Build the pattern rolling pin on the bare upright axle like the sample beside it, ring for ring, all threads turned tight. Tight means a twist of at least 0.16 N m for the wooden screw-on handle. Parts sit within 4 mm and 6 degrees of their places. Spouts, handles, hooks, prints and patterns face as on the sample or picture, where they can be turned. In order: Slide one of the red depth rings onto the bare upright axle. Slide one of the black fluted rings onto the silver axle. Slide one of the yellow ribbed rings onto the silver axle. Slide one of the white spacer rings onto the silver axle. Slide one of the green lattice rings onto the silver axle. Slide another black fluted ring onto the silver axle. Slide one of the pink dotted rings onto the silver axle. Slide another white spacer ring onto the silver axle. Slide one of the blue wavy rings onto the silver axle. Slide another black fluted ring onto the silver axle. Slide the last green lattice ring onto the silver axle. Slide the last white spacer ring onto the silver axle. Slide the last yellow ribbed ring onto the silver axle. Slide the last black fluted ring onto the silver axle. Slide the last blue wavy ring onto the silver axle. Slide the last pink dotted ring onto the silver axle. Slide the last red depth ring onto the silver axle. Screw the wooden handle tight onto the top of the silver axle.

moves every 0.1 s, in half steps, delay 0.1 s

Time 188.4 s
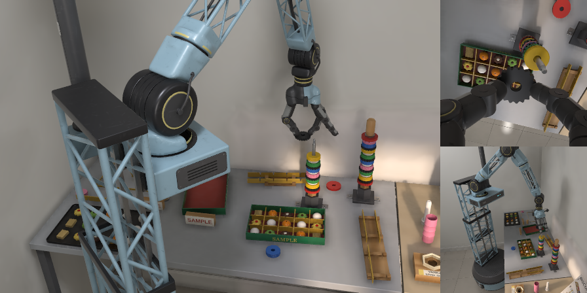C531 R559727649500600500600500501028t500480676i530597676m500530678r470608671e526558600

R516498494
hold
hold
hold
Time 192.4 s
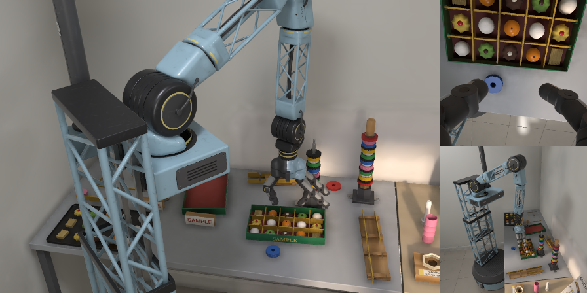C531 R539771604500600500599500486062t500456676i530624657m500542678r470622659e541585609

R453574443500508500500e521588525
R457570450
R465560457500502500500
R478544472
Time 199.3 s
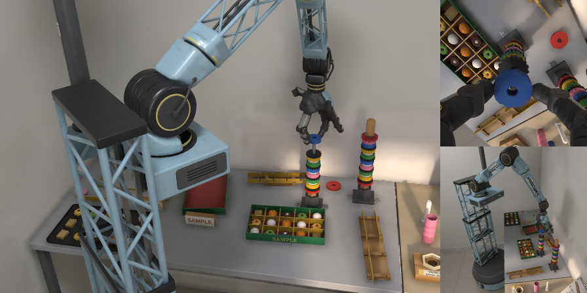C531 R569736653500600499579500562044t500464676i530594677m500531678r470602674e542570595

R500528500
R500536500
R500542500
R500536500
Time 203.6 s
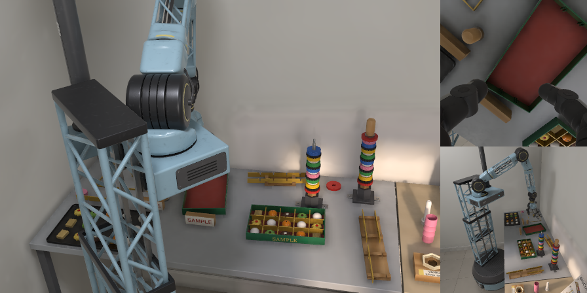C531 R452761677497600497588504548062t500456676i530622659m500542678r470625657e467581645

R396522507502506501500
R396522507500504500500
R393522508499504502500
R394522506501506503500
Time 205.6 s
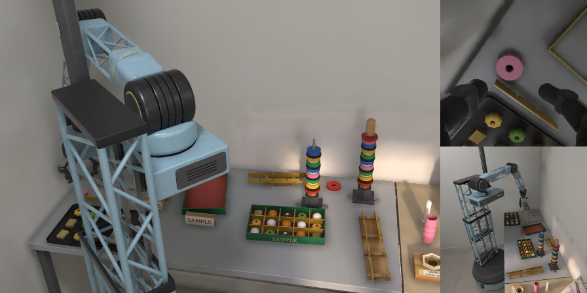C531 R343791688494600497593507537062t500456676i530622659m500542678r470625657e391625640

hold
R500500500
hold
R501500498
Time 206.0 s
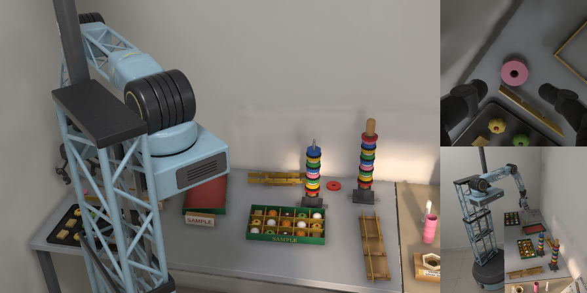C531 R342792688493600497593507537062t500456676i530622659m500542678r470625657e389627640

R503504499t500501500i500502498m500499500
R503512499t500503500i500501499m500494499r500498502
R501526498501502498500t500501500i500503497m500499500r500501500
R498544495502504496500t500502500i500503497m500498500r500499500
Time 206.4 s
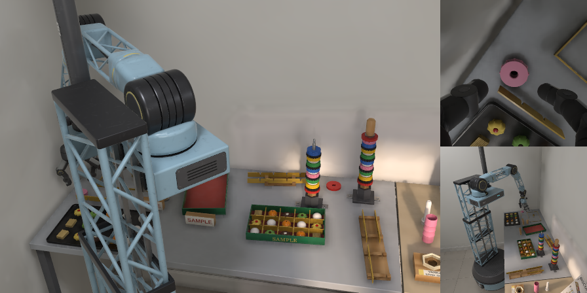C531 R342794688493600497593507537059t500457676i530621660m500539678r470624657e389629640

R498552495502502496500i500505496m500501500r500500499
R498550495r500501499
R500536500t500503500i500503497m500497500r500503497
R500524500t500505500i500501499m500496500
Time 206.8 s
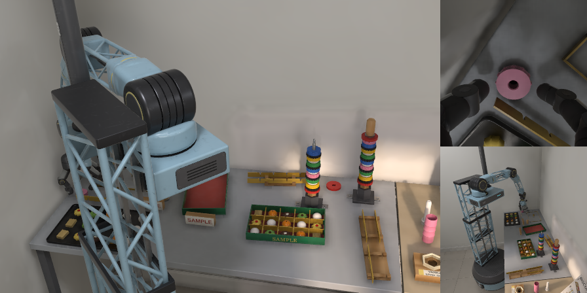C531 R342805687495600498593505536058t500458676i530624657m500539678r470621660e386638638

R501512498m500496500
R501504498t500505500m500496500
R500502500t500505500m500496500
Rt500505500
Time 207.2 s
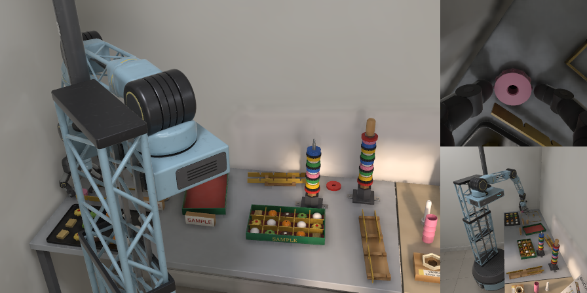C531 R342807687495600498593505536049t500463676i530625657m500535678r470620661e386642638

Rt500505500m500496500
Rt500501500m500498500
R500502500500500500500t500503499i500497503m500493499r500503497
Rt500506498i500493506m500489498r500499501
Rt500507498i500493506m500488497r500495504
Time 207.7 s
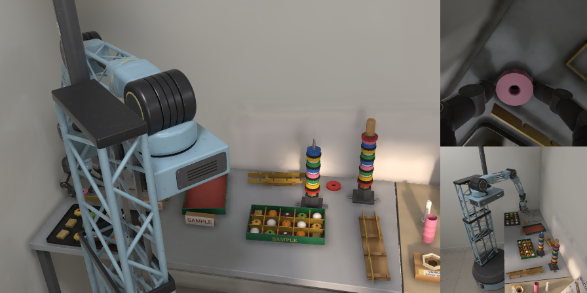C531 R342807687496600498593505536046t500465676i530624657m500535678r470620661e386642638

Rt500507498i500492506m500488497r500493505
Ri500492506r500493505
Ri500492506m500488498r500493505
Ri500492505r500492505
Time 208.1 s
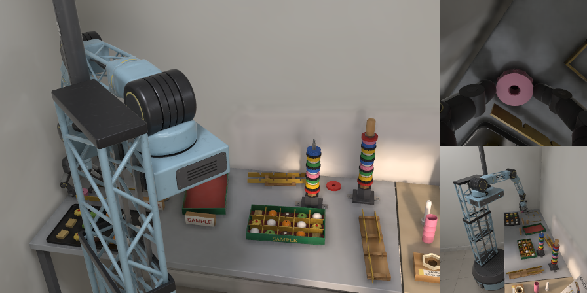C531 R342807687496600498593504536044t500466675i530614665m500533677r470612667e386642638

R499500497i500492505
R501496498i500492505
R503488497i500492505r500495502
R510476498i500492505r500495502
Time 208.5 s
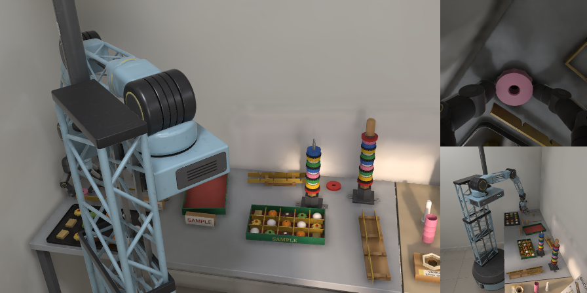C531 R342806687496600499593504536044t500466675i530610669m500533678r470604672e385641637

R521462497499498502500i500492505r500495503
R526462496i500493504r500494503
R523470497500496500500
R514484498r500498501
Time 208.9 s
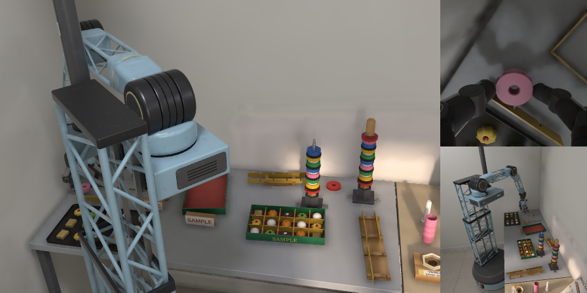C531 R346799686495600499593505537044t500466675i530600674m500533678r470598675e388633639

R505492498498498499500r500498501
hold
hold
hold
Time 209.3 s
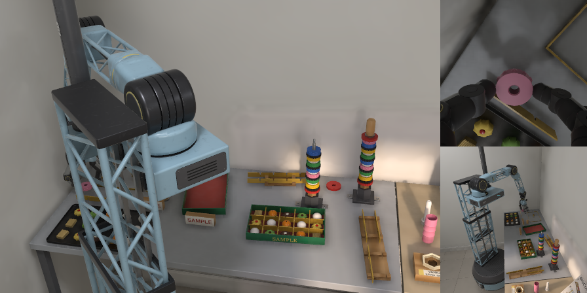C531 R348798686496600498592505538044t500466675i530599675m500533678r470595676e389630640

R510492498500498500500
R523482497500494500500e522474510
R544468496500490500500
R562458493500486500500
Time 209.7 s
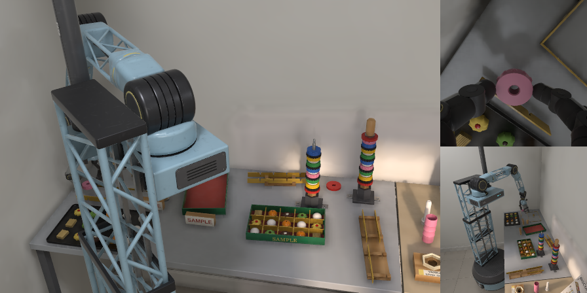C531 R350796686496600498591505540044t500466675i530599675m500533678r470595677e391628641

R580452488500480500500
R592448487500474500500
R598450488498472499500
R601454487498472499500
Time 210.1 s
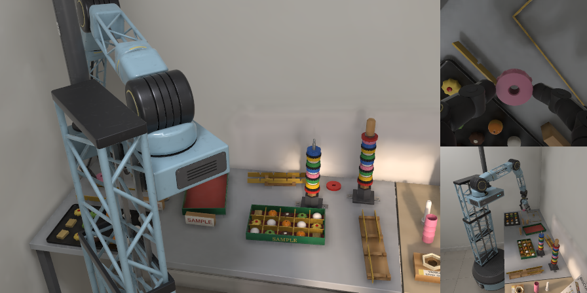C531 R369785684496600498583505556044t500466675i530598675m500533678r470595677e402614644

R601458487498470499500
R601460487498468499500
R601460487498466499500
R601462487498466499500
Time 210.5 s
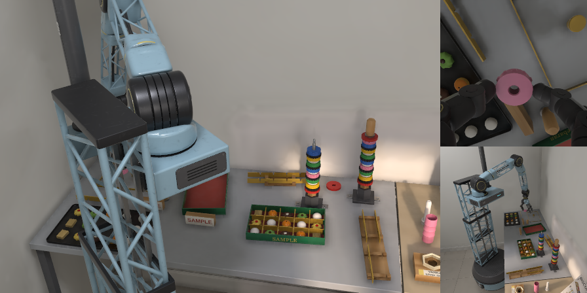C531 R391776681496600497568505574044t500466675i530598675m500533678r470595677e418601648

R601464487498464499500
R601464487498464499500e591460502
R598466488500464500500e590464500
R596468487500464500500e586466495
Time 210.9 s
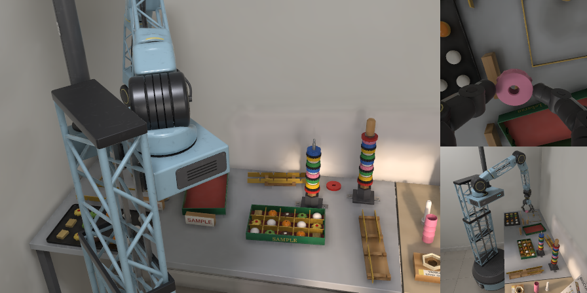C531 R413768678497600496545505589044t500466675i530598675m500533678r470595677e437591648

R596470487498464499500e585468493
R596470487498464499500e586470489
R594470488498464499500e585472486
R594472488500464500500e584474484
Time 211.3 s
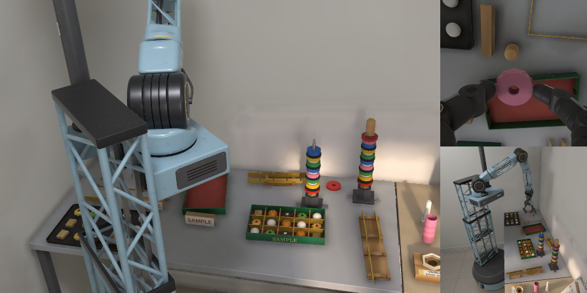C531 R434761675498600496518505598044t500466675i530598675m500533678r470595677e455584647

R592472487500464500500e586476480
R592472487498464499500e586478476
R594472488498464499500e585480473
R594474488500464500500e587482469
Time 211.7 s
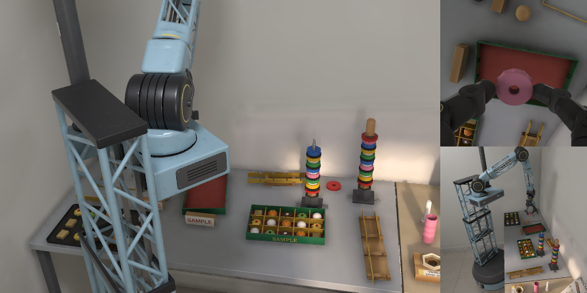C531 R454755673500600495490505599044t500466675i530598675m500533678r470595677e474578642

R594474488500464500500e588482466
R594474488500464500500e588484461
R594474488500464500500e587486459
R594474486499464497500e587488454
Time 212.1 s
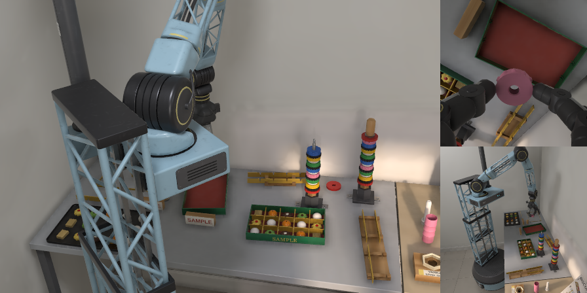C531 R474749670501600496463504593044t500466675i530598675m500533678r470595677e493574635

R599474486499464497500e587488450
R599474486500464500500e585490444
R601474487500464500500
R603474486500464500500
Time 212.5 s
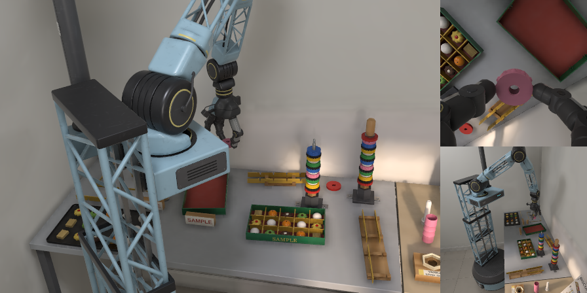C531 R496743667502600496438504579044t500466675i530598675m500533678r470595677e512571623

R605472487500464500500
R606474485500466500500
R606474485500468500500
R605474487500470500500
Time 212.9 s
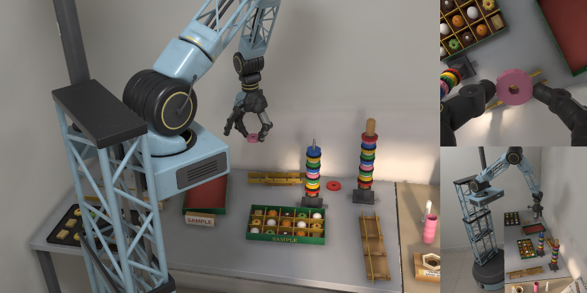C531 R519738664503600497420504559044t500466675i530598675m500533678r470595677e529570609

R603474486500470500500
R603476486500472500500
R606478485500474500500e554514435
R605480487501476498500e551516437
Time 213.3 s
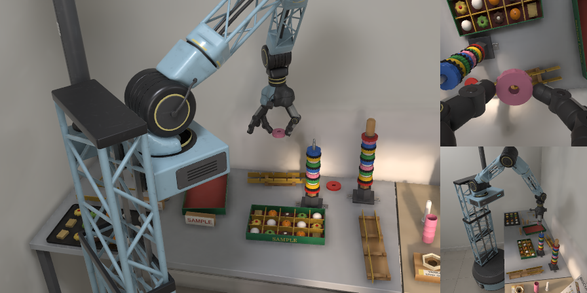C531 R539733662503600498409504542044t500466675i530598675m500533678r470595677e543571594

R596484487501480498500
R582488489500484500500
R559496492500490500500
R537498497501494498500
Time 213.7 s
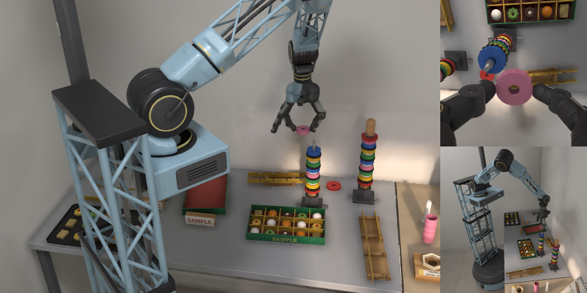C531 R560729659503600498404503527044t500466675i530598675m500533678r470595677e553575581

R516500499
hold
hold
hold
R506502492
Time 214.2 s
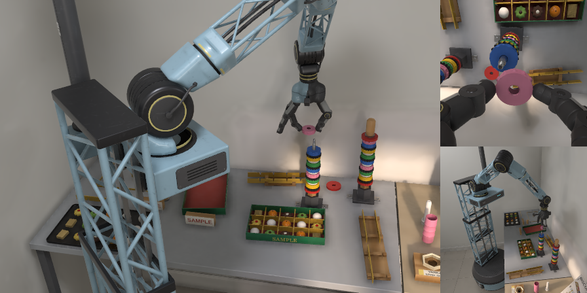C531 R565729659504600499403504525044t500466675i530598675m500533678r470595677e555576580

R513506482
R518512475
R518518475500498500500
R512522483
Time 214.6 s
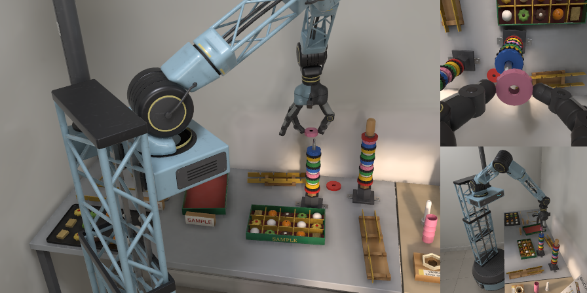C531 R567730655504600499403504525044t500466675i530598675m500533678r470595677e556576578

R505526494
R503526499
R500526500
R500530500
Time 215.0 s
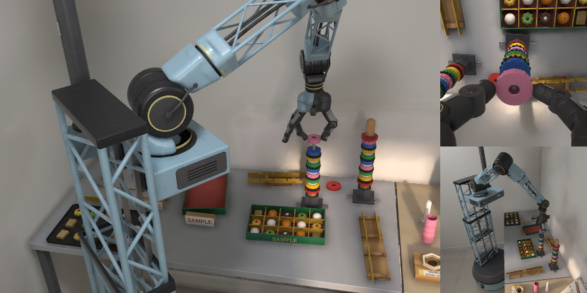C531 R569736653504600499403504524044t500466675i530598675m500533678r470595677e557580578

R501532498
R501528498e508520506
R498520499e507516503
R498512499
